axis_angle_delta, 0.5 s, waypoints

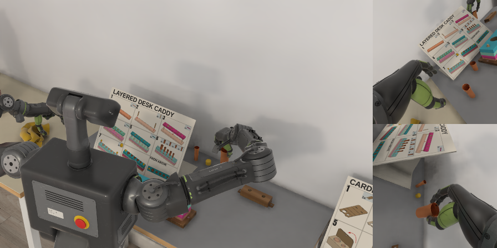R 611 -263 158, 31 -6 -95, 58 80 14, 32, tips 15 22 124, 24 68 126, 6 70 125, -10 42 57, -22 41 52. L 442 403 182, 26 -24 -94, -77 54 -35, 70, tips 15 -5 124, 24 -89 125, 6 -90 125, -10 -40 66, -21 -39 59. Base. Camera -853 -616 1300, 78 28 -57, 36 -93 4

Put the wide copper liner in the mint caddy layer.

right position: -10.9 3.3 1.0; rotation: -0.19 0.16 0.97 4.8; gripper: 1.7; thumb: 0.1 1.1 -0.3; index: -0.1 -0.7 -0.2; middle: 0.0 -0.4 -0.1; ring: -0.1 0.1 -0.1; little: 0.1 -0.1 0.1
left position: 0.0 0.0 0.0; rotation: 0.83 -0.29 0.47 0.1; gripper: 7.1; thumb: 0.0 0.1 0.0; index: 0.0 0.1 0.0; middle: 0.0 0.0 0.0; ring: 0.0 -0.1 0.0; little: 0.0 0.0 0.0
base: 0.0 0.0 0.0
